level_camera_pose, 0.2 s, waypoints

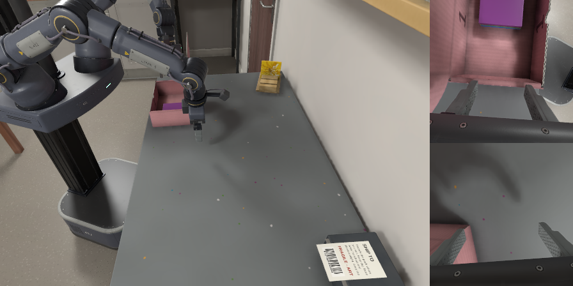R -73 551 721, -2 97 26, 7 26 -96, 110. L -208 534 1058, 2 95 -31, -100 0 -7, 70. Base. Camera 629, -2 66 75, 100 3 0
R482638430498597526507526404110 L448633514502595469400500493070 B500500500

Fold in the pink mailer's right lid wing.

R481638432498597526507526404110
